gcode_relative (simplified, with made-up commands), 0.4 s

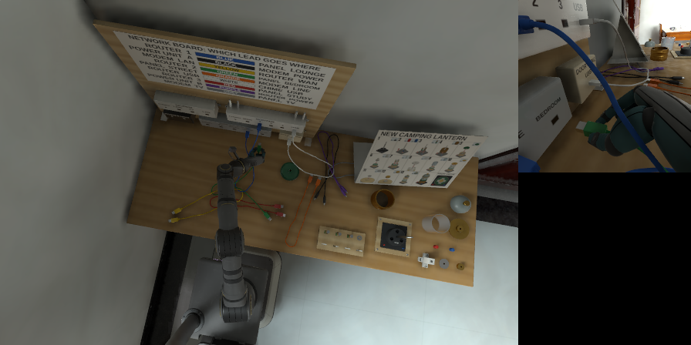R 667 30 78, 76 -1 -65, -2 -100 0, 4, tips 13 27 104, 15 49 105, 6 38 52. Base. Camera 321 -19 1356, 19 2 -98, 18 -98 1

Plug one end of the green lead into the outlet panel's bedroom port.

G91 G1 X16.1 Y0.0 Z0.2 A0.0 B0.0 C0.0 S0.0
